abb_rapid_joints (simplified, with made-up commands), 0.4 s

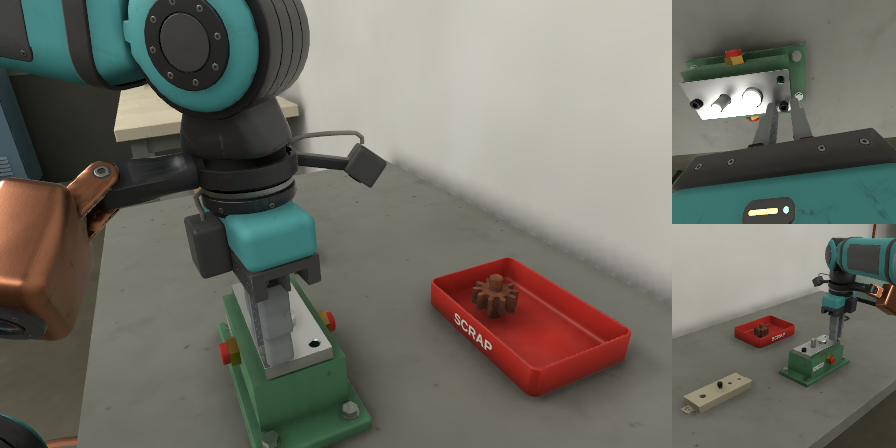R joints 48 -11 112 0 80 136, 381 -353 92, 0 0 -100, -7 -100 0, 19. Camera 279 -635 323, 47 78 -42, 84 -54 -7
MoveAbsJ [47.8,-11.4,111.8,0.0,79.6,136.2], v10, fine, tool0;
g_MoveTo 18.8;

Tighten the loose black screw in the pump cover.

MoveAbsJ [47.8,-11.4,111.8,-0.1,79.5,76.0], v10, fine, tool0;
